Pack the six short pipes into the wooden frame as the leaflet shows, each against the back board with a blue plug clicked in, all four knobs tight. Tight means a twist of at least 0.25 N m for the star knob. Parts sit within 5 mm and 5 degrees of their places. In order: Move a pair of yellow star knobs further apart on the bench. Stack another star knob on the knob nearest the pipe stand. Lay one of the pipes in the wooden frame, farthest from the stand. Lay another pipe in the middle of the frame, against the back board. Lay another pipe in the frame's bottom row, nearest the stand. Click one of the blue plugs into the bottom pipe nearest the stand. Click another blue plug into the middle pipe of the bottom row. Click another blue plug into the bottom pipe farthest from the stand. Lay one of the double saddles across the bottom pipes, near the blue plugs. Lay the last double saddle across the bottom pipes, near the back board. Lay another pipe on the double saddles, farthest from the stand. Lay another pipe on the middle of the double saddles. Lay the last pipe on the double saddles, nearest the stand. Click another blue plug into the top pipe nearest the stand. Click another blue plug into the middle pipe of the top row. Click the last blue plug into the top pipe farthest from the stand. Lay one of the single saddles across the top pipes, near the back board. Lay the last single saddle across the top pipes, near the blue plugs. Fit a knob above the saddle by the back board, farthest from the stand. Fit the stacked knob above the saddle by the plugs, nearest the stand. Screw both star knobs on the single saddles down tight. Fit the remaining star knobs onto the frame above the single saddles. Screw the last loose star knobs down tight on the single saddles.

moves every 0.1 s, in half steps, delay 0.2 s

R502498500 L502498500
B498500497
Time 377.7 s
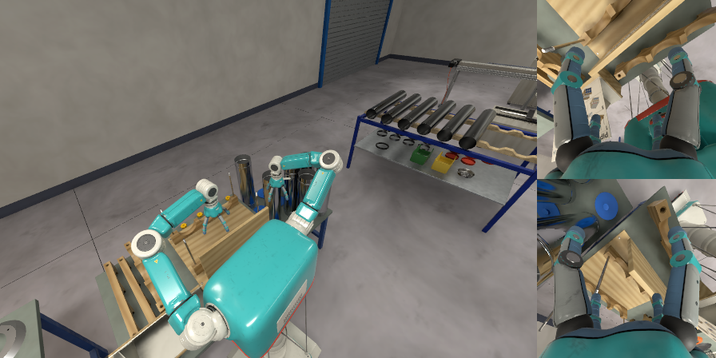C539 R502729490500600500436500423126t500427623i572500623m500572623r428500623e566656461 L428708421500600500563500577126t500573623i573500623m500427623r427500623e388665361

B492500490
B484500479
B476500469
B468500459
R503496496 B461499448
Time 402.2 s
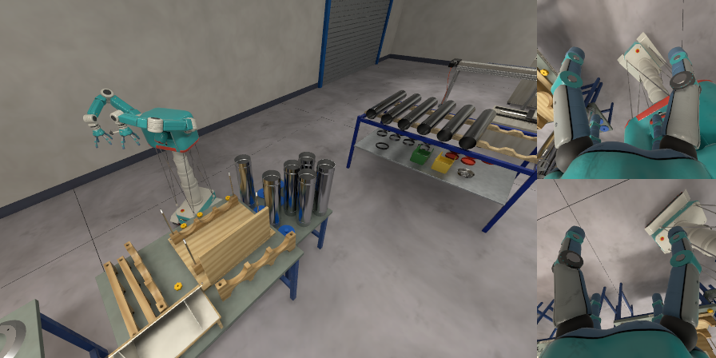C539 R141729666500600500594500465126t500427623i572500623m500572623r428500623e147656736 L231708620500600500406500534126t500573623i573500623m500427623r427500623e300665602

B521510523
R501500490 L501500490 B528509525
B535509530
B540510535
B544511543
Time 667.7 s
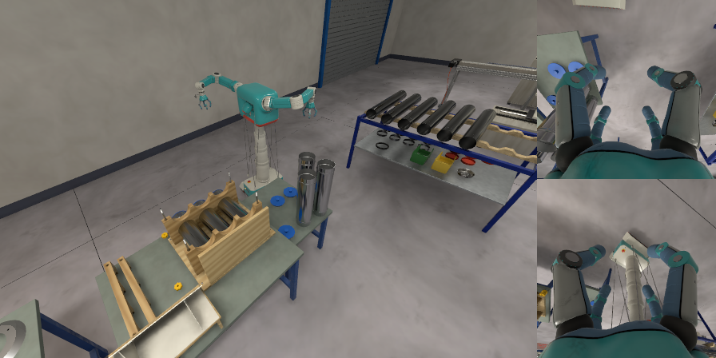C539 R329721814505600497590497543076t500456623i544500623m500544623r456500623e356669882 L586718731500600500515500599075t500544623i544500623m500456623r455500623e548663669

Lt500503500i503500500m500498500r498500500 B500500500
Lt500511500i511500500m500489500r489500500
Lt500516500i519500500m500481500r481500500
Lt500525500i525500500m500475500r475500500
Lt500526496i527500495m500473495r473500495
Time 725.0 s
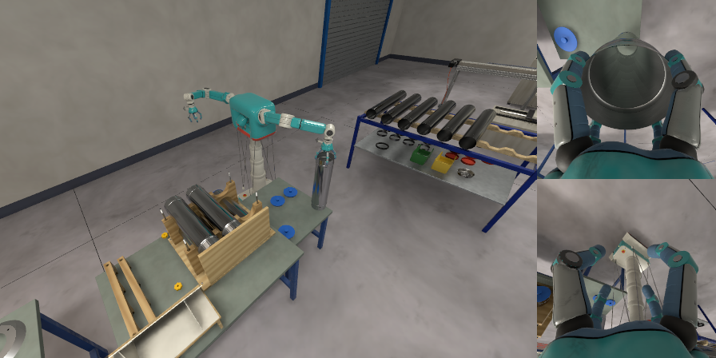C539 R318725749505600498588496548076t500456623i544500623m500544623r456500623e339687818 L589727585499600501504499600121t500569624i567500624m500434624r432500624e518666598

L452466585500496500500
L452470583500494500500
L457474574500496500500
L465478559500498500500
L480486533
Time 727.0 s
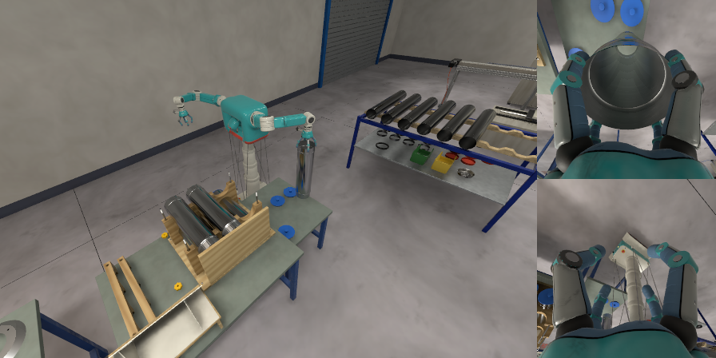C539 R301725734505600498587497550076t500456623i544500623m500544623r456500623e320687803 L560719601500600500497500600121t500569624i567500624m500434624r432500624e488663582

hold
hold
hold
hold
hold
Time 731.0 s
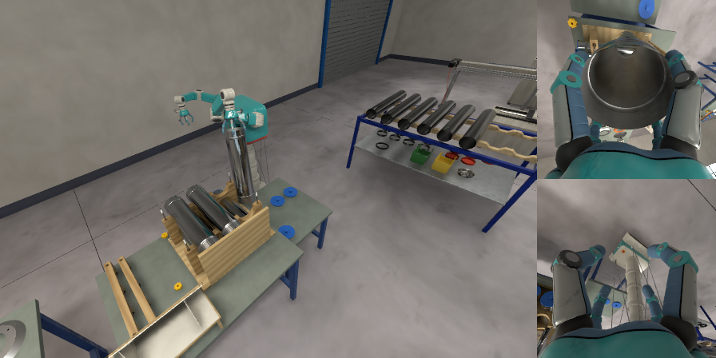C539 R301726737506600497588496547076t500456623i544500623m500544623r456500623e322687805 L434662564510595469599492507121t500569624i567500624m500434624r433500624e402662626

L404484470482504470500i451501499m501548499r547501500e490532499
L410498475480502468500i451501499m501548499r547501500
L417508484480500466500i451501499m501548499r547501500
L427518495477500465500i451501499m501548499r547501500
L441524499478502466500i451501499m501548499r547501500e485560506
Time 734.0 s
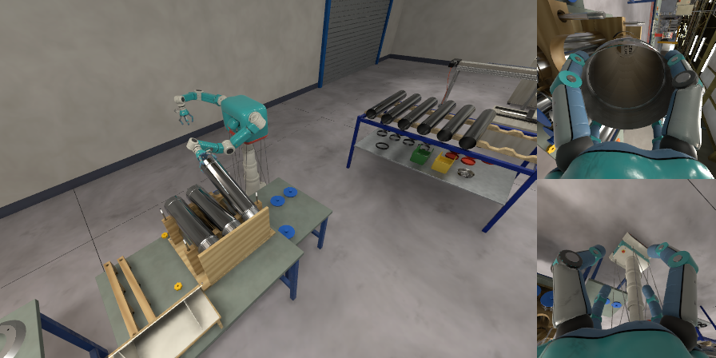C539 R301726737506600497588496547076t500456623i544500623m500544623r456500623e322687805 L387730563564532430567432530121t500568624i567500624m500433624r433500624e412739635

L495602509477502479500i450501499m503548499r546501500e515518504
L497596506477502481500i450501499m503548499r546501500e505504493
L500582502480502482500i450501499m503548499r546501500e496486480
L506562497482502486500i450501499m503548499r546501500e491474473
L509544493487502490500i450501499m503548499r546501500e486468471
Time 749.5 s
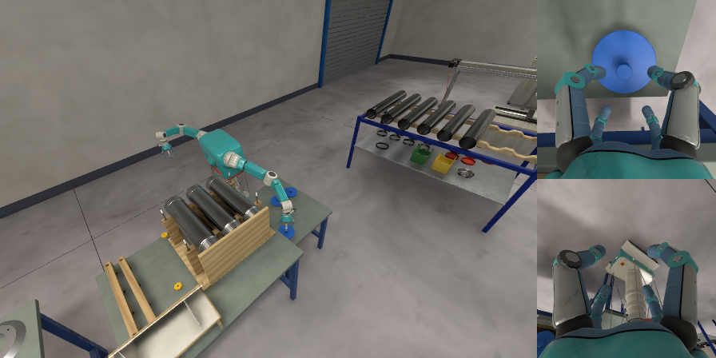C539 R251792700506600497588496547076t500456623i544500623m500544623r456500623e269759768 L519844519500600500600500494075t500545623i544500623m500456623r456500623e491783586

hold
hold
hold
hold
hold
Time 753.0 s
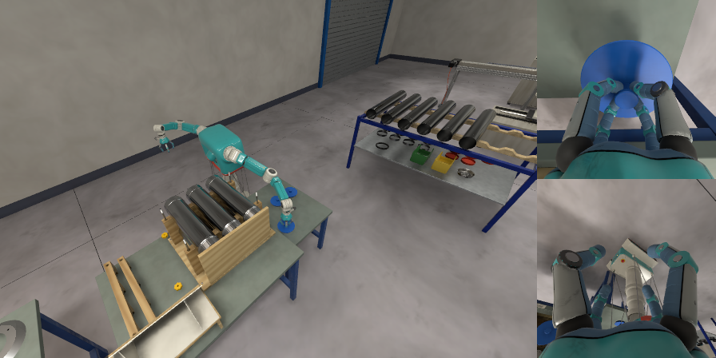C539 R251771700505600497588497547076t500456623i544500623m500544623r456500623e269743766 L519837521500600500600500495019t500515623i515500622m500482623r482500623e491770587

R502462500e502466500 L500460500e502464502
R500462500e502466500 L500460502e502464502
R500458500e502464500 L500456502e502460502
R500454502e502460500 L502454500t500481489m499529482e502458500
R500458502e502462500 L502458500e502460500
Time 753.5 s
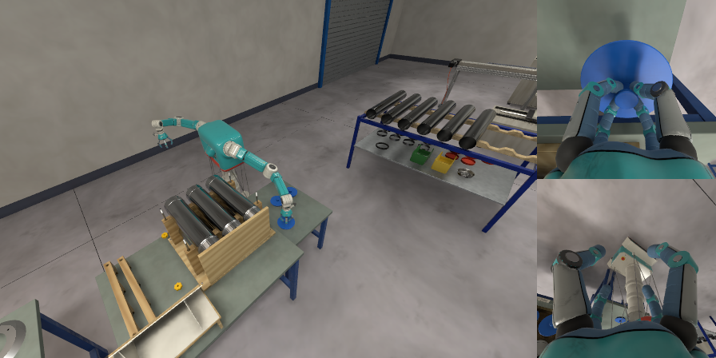C539 R251760700505600497588497547076t500456623i544500623m500544623r456500623e269732766 L519826522500600500600500495019t500515623i515500622m500482623r482500623e492760587

R500460500e502464500 L500460500e502462502
R500464500e502466500 L500462500e502464500
R500462500e502466500 L500462502e502464500
R500460500500500498500e502464498 L500458502e502462502
R500458500e502462500 L500458502m499529482e502460500
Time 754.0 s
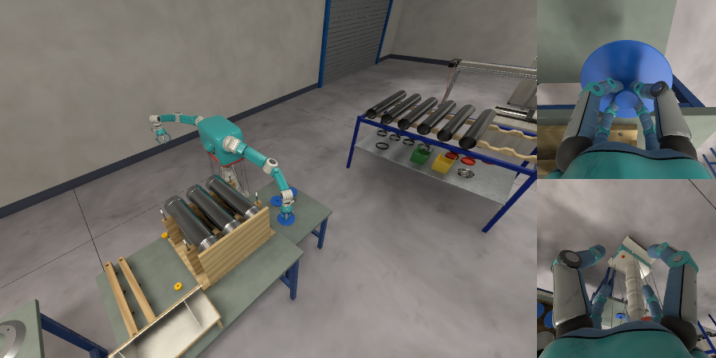C539 R251749700505600497588497547076t500456623i544500623m500544623r456500623e270722766 L519815521500600500600500495019t500515623i515500622m500482623r482500623e493749588

R500458500e502462500 L500456500m499529482e500458500
R500456500e502460500 L502454500m499529482e500458500
R500460502e502462502 L500460500i476499485m499529482e500460498
R500470502e502466502 L500468500i476499485m499529482e498464496
R500480500e502478502 L500478500i476499485m498529482e498474498
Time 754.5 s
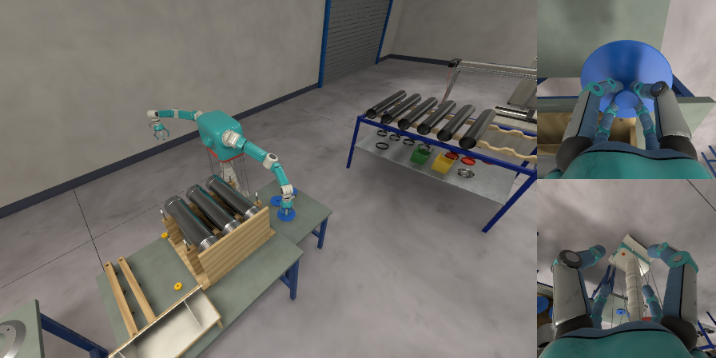C539 R251739700506600497588496547076t500456623i544500623m500544623r456500623e270711765 L519805522500600500600500495019t500515623i515500622m500482623r482500623e493737588

R500488500 L500488500i476499485m498529482r527499484
R502494500 Li476499485m498529482r527499484
Li476499485m498529482r527499484
Li476499485m498529482r527499484
Li476499485m498529482r527499484
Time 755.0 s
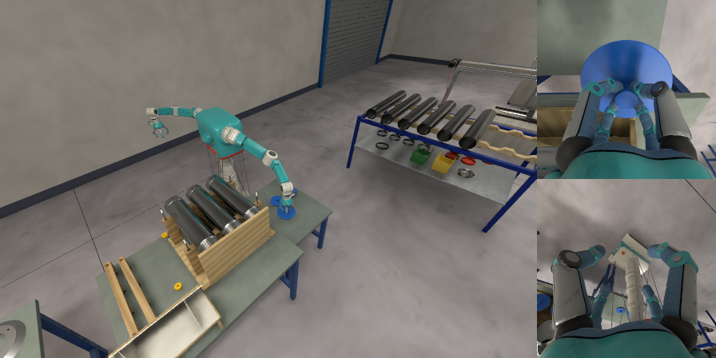C539 R251736700506600497588496547076t500456623i544500623m500544623r456500623e270708766 L519801522500600500600500495019t500515623i515500622m500482623r482500623e493734587

Li476499485m498529482r527499484
L497496521i476499485m498529482r527499484
L492496551i476499485m498529482r527499484
L486496580i476499485m498529482r527499484
L482496597i476499485m498529482r527499484
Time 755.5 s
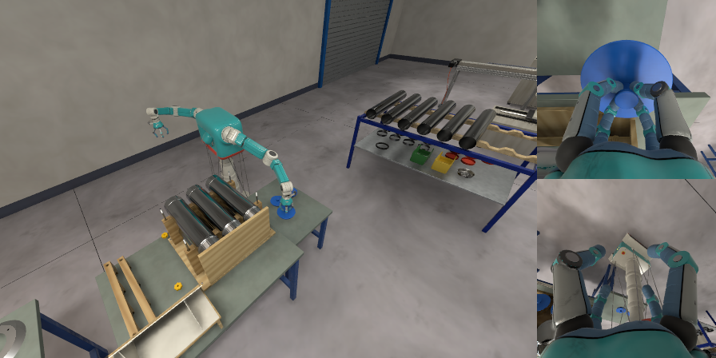C539 R251736700506600497588496547076t500456623i544500623m500544623r456500623e270708766 L519801525500600500600500495019t500515623i515500622m500482623r482500623e496734594

L479498605t500480488i474499483m498530480r529499482
L479498605t500477486i471499480m498533477r532499479e500526613
L482496597t499475484i468499477m498536473r534499475e480546601
L484498583t499474483i467499475m498537471r536499474e470548582
L489498556i467499475m498537471r535499474e476532553
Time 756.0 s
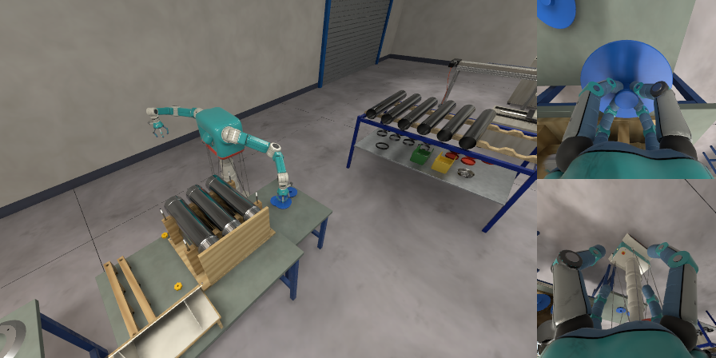C539 R251736700506600497588496547076t500456623i544500623m500544623r456500623e270708765 L513801554500600500600500495019t500515623i515500622m500482623r482500623e498740625

Lt499477486i471499480m498534476r532499478e488514520
Lt499481489i476499485m498529482r527499484
Li476499485m498529482r527499484
L500498500i476499485m498529482r527499484
Li476499485m498529481r527499483
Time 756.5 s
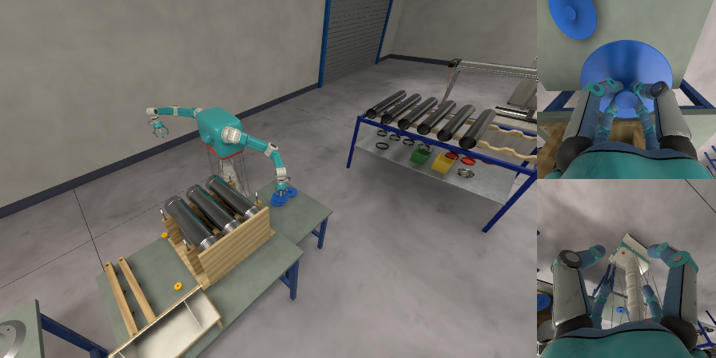C539 R251735700506600497588496547076t500456623i544500623m500544623r456500623e270708766 L511801561499600500600501495019t500515623i515500622m500482623r482500623e495744631

Li476499485m498529481r527499483 B501500502
Li476499485m498529481r527499483 B509500511
Li476499485m498529481r527499483 B523501528
R493502491 L496498499i476499485m498529481r527499483 B535501546
L496498497i476499485m498529481r527499483 B543500556
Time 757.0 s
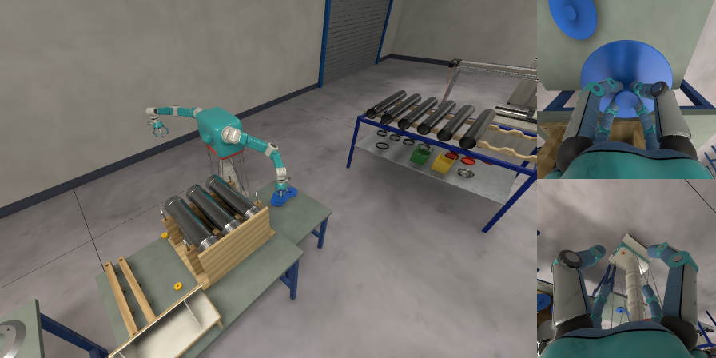C539 R249735696505600497587497549076t500456623i544500623m500544623r456500623e263708758 L512801562499600500600501497019t500515623i515500622m500482623r482500623e493744632

R498498498 Lt499481489i476498485m498529481r527499483 B547500564
L505496505500498500500t499481489i476498485m498529481r527498483 B546502566
Lt499481489i476498485m498529481r527498483 B538502556
Lt499481489i476498485m498529481r527498483 B527502540
R503496510 L501496506t499481489i476498485m497529481r527498483 B513503517
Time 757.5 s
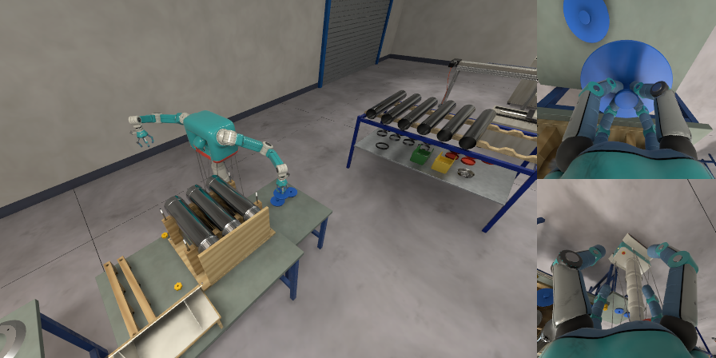C539 R228736647506600499574496567076t500456623i544500623m500544623r456500623e232708716 L514801574499600500598501519019t500515623i515500622m500482623r482500623e482744639

L500498500t499481489i476498485m497529481r527498483 B497504505
R507492507 L504500500t499481489i476498485m497529481r527498483 B483505515
R505494507 L505498505t499481489i476498485m497529481r527498483 B471504534
L503498506t499481489i476498485m497529481r527498483 B460502557
R502498500 L503498506t499481489i476498485m497529481r527498483 B450501573
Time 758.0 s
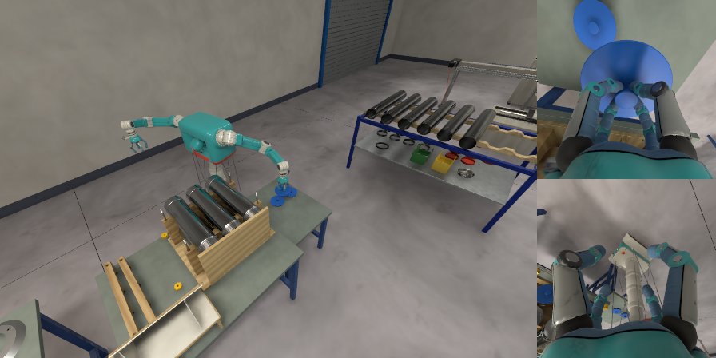C539 R230735644506600499572496570076t500456623i544500623m500544623r456500623e231708713 L518801582499600500597501523019t500515623i515500622m500482623r482500623e485744649

L502498504t499481489i476498485m497529481r527498483 B443500583
R502496500 Lt499481489i476498485m497529481r527498483 B439500589
Lt499481489i476498485m497529481r527498483 B439500591
L500498500t499481489i476498485m497529481r527498483 B442499591
Lt499481489i476498485m497529481r527498483 B448498586
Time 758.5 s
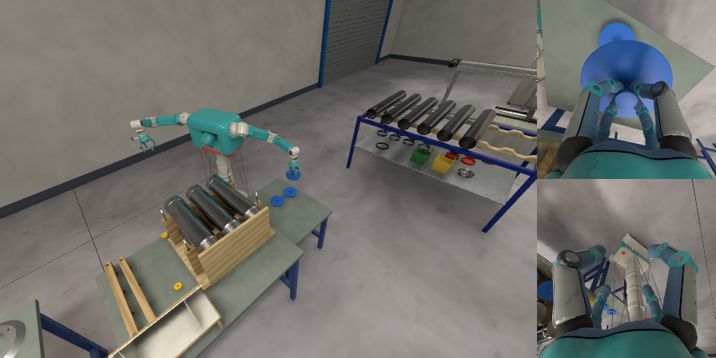C539 R253735642506600500554496584076t500456623i544500623m500544623r456500623e238708708 L548801648499600500590501544019t500515623i515500622m500482623r482500623e500744700

Lt499481489i476498485m497529481r527498483 B457498571
R496500499 L498496496t499481489i476498485m497529481r527498483 B467497555
R498500498 Lt499481489i476498485m497529481r527498483 B479497537
R498500500 L499496494t499481489i476498485m497529481r527498483 B491496516
R496500499 L499496490t499481489i476498485m497529481r527498483 B496495497
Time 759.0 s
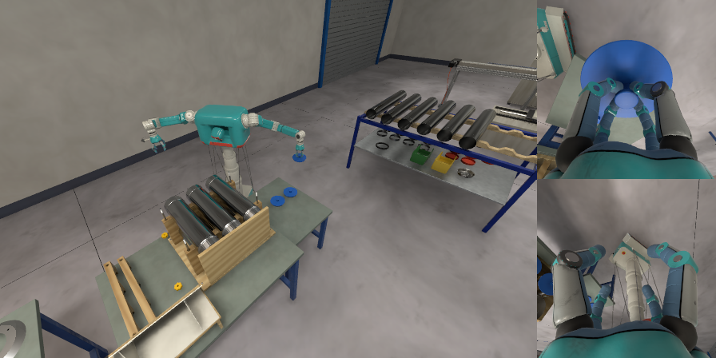C539 R273735637506600501537496593076t500456623i544500623m500544623r456500623e246708698 L561801699499600499579501561019t500515623i515500622m500482623r482500623e503744743

Lt499481489i476498485m497529481r527498483 B494495481
Lt499481489i476498485m497529481r527498483 B490495463
R501494510 L500500504500502500500t499481489i476498485m497530481r527498483 B488495448
Lt499481489i476498485m497530481r527498483 B485494436
R496502499 L497496494t499481489i476498485m497530480r527498483 B483495425
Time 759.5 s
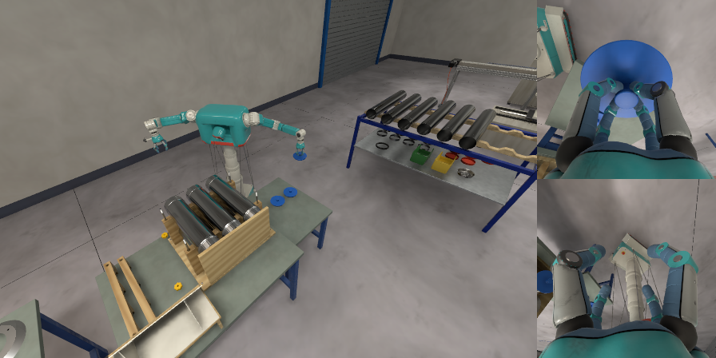C539 R271735649506600501542496591076t500456623i544500623m500544623r456500623e247708712 L562801693499600500583501556019t500515623i515500622m500482623r482500623e507744739

Lt499481489i476498485m497530480r527498483 B481496414
R503494506 Lt499481489i476498485m497530480r528498483 B480495408
L500498500t499481490i476498486m497530481r528498483 B479495404
R496500500 Lt499481490i476498486m497530481r528498483 B478495402
L500498498t499481489i476498485m497530480r528498483 B478495405
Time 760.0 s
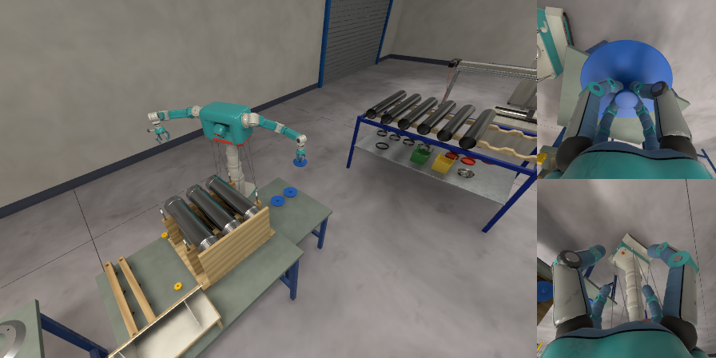C539 R264735683506600500560496580076t500456623i544500623m500544623r456500623e255708756 L558801667499600500593501537019t500515623i515500622m500482623r482500623e515744721

Lt499481489i476498485m497530481r527498483 B480494411
L498496500t499481489i476498485m497530481r527498483 B482493419
L498496502t499481489i476498485m497530480r527498483 B485494433
R502498498 Lt499481489i476498485m497530480r528498483 B488493448
R501498496 Lt499481489i476498485m497530480r528498483 B492493464
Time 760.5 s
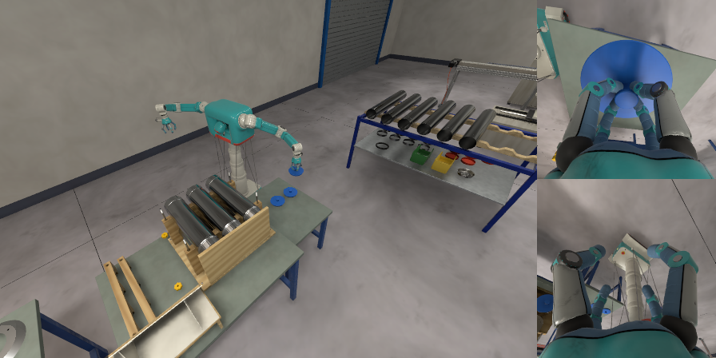C539 R264736728506600498579496562076t500456623i544500623m500544623r456500623e272708795 L544801634499600500599501512019t500515623i515500623m500482623r482500623e517744700

L500496502t499481489i476498485m497530480r528498483
R498498496 L500496502t499481489i476498485m497530480r528498483
Lt499481489i476498485m497530480r528498483
Lt499481489i476498485m497530480r528498483
R502498502 Lt499481489i476498485m497530480r528498483
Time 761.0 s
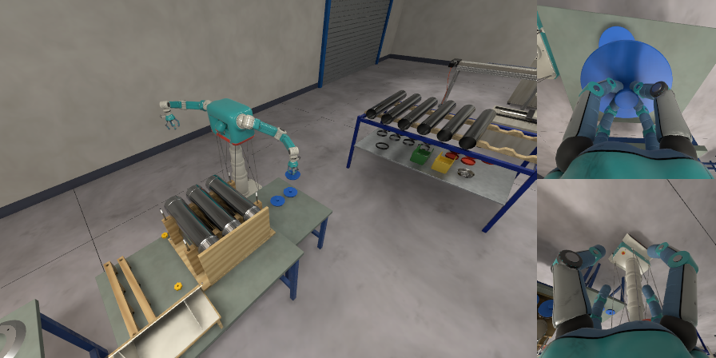C539 R266735736506600498582496557076t500456623i544500623m500544623r456500623e278708803 L540801627499600500600501506019t500515623i515500623m500482623r482500623e516744695

Lt499481489i476498485m497530480r528498483
L500498500t499481489i476498485m497530480r528498483
Lt499481489i476498485m497530480r528498483
Lt499481489i476498485m497530480r528498483
Lt499481489i476498485m497530480r528498483
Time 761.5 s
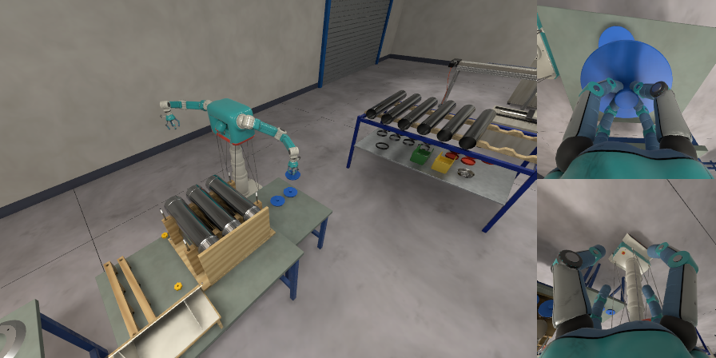C539 R266736736506600498582496557076t500456623i544500623m500544623r456500623e278708804 L540801627499600500600501506019t500515623i515500623m500482623r482500623e516744695

L498490498t499481489i476498485m497530480r528498483 B500500500
L489468495498500496500t499481489i476498485m497530480r528498483
L470456488493502493500t499481489i476498485m497530480r528498483
L440476475488504485500t499481489i476498485m497530480r528498483
L415502464483504480500t499481489i476498485m497530480r528498483
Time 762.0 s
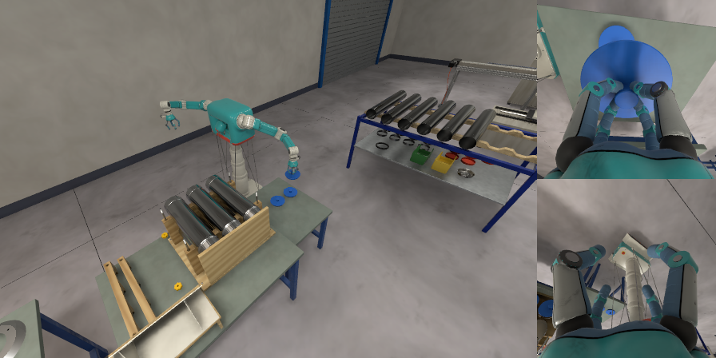C539 R266735737506600498582496557076t500456623i544500623m500544623r456500623e278708804 L537796626502600498600498505019t500515623i515500623m500482623r482500623e516742697

L405516461481502478500t499481489i476498485m497530480r528498483e465548506
L405522463479502478500t499481489i476498485m497530480r528498483e460554503
L405522465479504478500t499481489i476498485m497530480r528498483e458552499
L404520470479504480500t499481489i476497485m497530480r528498483e455550496
L404516470477502481500t499481489i476497485m497530480r528498483e453550492
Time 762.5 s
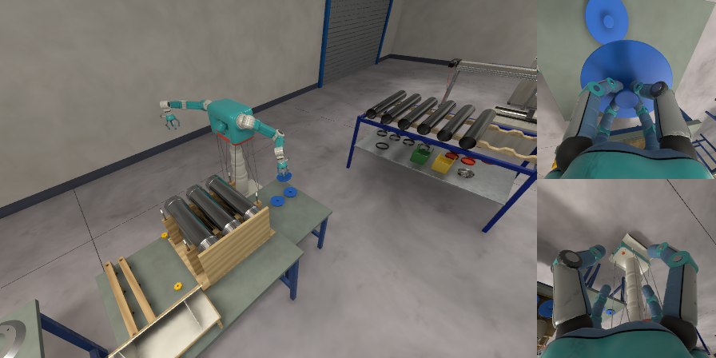C539 R266735737506600498582496557076t500456623i544500623m500544623r456500623e278708804 L512800615523595480597478504019t500515623i515500623m500482623r482500623e507754698

L402514472477502481500t499481489i476497485m497530480r528498483e450552486
L402510474479502480500t499481489i476497486m497530480r528498483e447550480
L402506476480502482500t499481489i476497486m497530480r528498483e445546477
L401500478480502482500t499481489i476497486m497530480r528498483e440544475
L401498480479500480500t499481489i476497486m497530480r528498483
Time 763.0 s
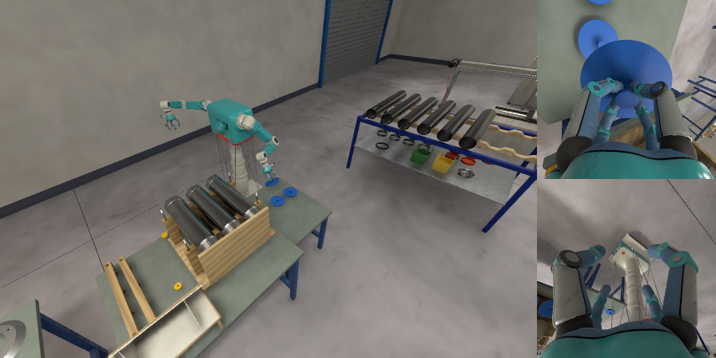C539 R266735737506600498582496557076t500456623i544500623m500544623r456500623e278708804 L488803608537585463592462507019t500515623i515500623m500482623r482500623e493768693

L399494482480500482500t499481489i476497485m497530480r528497483
L399490484482500482500t499481489i476497485m497530480r528497483
L402488486482500482500t499481489i476497486m497530480r528497483
L402486488480502482500t499481489i476497486m497530480r528497483
L400482490482502482500t499481489i476497486m497530480r528497483
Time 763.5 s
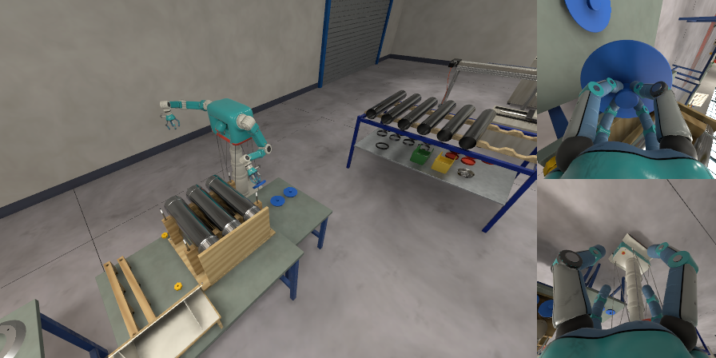C539 R266735737506600498582496557076t500456623i544500623m500544623r456500623e278708804 L459802602551569448585449515019t500515623i515500623m500482623r482500623e475779685

L400478492482500482500t499481489i476497486m497530480r528497483e413520479
L402476492480500482500t499481489i476497486m497530480r528497483e403516494
L403474494482502482500t499481489i476497486m497530480r528497483e401510498
L402470492482502482500t499481489i476497486m497530480r528497483e412504487
L404468490482502484500t499481489i476497486m497530480r528497483e414496487
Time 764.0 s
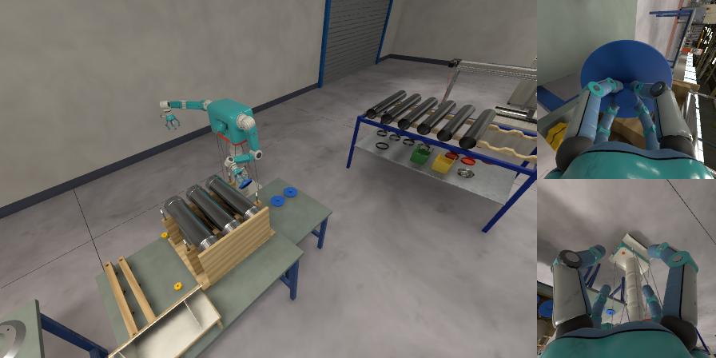C539 R266736737506600498582496557076t500456623i544500623m500544623r456500623e278708804 L429796599560546435574438525019t500515623i515500623m500482623r482500623e451784680

L406466488482504484500t499481489i476497486m497530480r528497483e415492484
L407462485482504484500t499481489i477497486m497530480r528497483
L409460481484504486500t499481489i477497486m497530480r528497483
L410458475484504488500t499481489i477497486m497530480r528497483
L414456470484504488500t499481489i477497486m497530480r528497483
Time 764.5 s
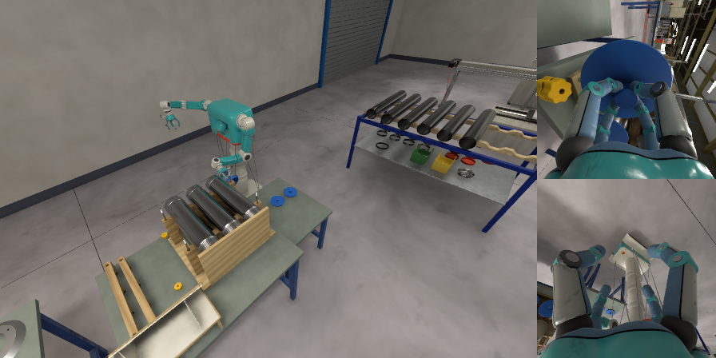C539 R266736737506600498582496557076t500456623i544500623m500544623r456500623e278708804 L402786594564524427565432534019t500515623i515500623m500482623r482500623e429781672

L417452466486504488500t499481489i477497486m497530480r528497483
L421448461486504488500t499481489i477497486m497530480r528497483
L427448461486504488500t499481489i477497486m497530480r528497483
L437454465489504489500t499481489i477497486m497530480r528497483
L455464475491502493500t499481489i477497486m497530480r528497483
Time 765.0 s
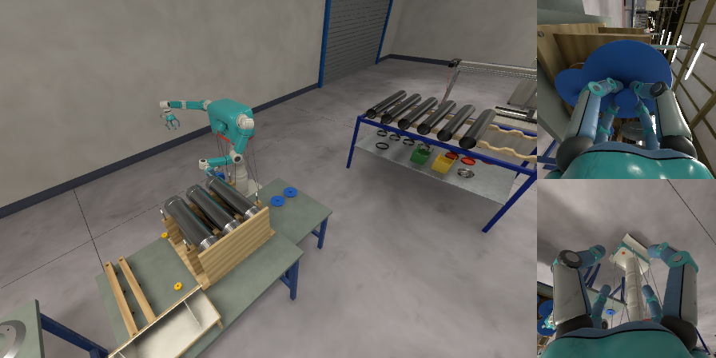C539 R266736737506600498582496557076t500456623i544500623m500544623r456500623e278708804 L379772584563505422557430542019t500515623i515500623m500482623r482500623e411773657

L478480489t499481489i477497486m497530480r528497483
L496492497t499481489i477497486m497530480r528497483
L502498500500502500500t499481489i477497486m497530480r528497483
Lt499481489i477497486m497530480r528497483
Lt499481489i477497486m497530480r528497483
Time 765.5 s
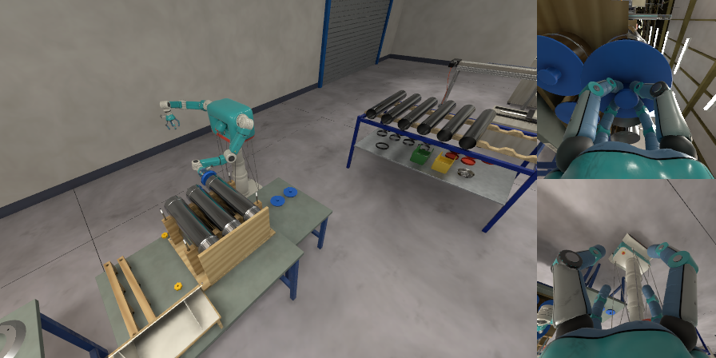C539 R266736737506600498582496557076t500456623i544500623m500544623r456500623e278708804 L373768581562500422556430544019t500515623i515500623m500482623r482500623e406769653

L504496498498498498500t499481489i477497486m497530480r528497483
L510496485493496495500t499481489i477497486m497530480r528497483
L519496471491492491500t499481489i477497486m497530480r528497483
L522498469489492491500t499481489i477497486m497530480r528497483
L521496471489494493500t499481489i477497486m497530480r528497483
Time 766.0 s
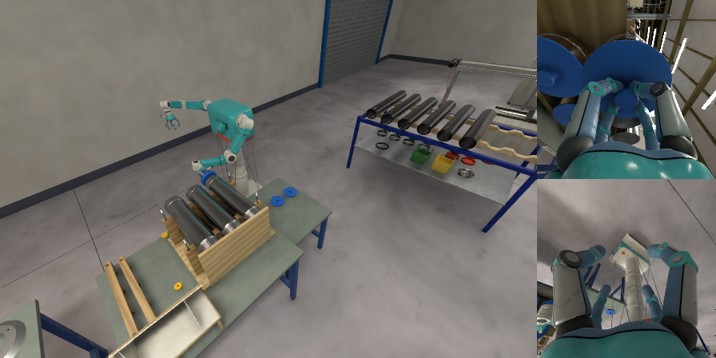C539 R266736737506600498582496557076t500456623i544500623m500544623r456500623e278708804 L375767578564496423553429547019t500515623i515500623m500482623r482500623e406768650

L515496478494496497500t499481489i477497486m497530480r528497483
L512498486498498498500t499481489i477497486m497530480r528497483
L507502495t499481489i477497486m497530480r528497483
L504506500t499481489i477497486m497530480r528497483
L502506502t499481489i477497486m497530480r528497483
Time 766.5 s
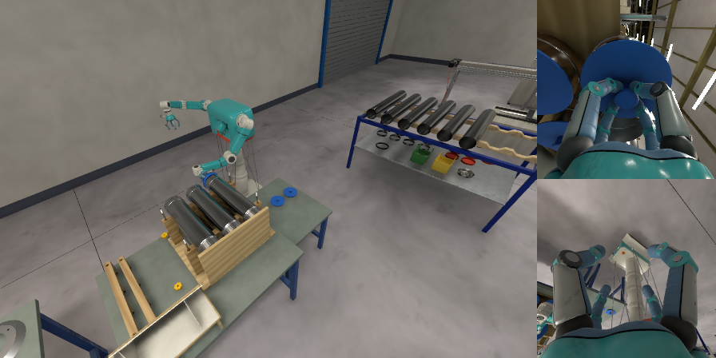C539 R266736737506600498582496557076t500456623i544500623m500544623r456500623e278708804 L379767572567488426547430554019t500515623i515500623m500482623r482500623e407767646

L502504500502500502500t499481489i477497486m497530480r528497483
L506498497507500505500t499481489i477497486m497530480r528497483
L507492495509500509500t499480488i476497485m497531479r529497482
L509492493511500511500t499481489i477497486m497530480r528497483
L509492493511500509500t499481489i477497486m497530480r528497483
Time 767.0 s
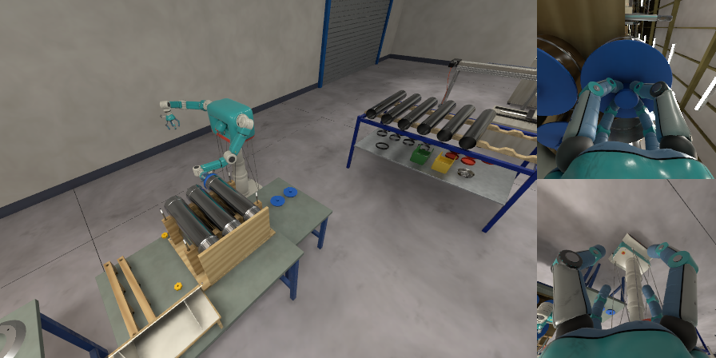C539 R266736737506600498582496557076t500456623i544500623m500544623r456500623e278708804 L380769571567492426549430552019t500515623i515500623m500483623r482500623e407767646

L511494491507500505500t499481489i477497486m496530480r528497483
L513494488t499481489i477497486m496530480r528497483
L516496484t499479487i475497484m497532477r530497480
L520498479t499478486i473497482m497534475r532497478
L522496479t499480488i476497485m496531479r529497482
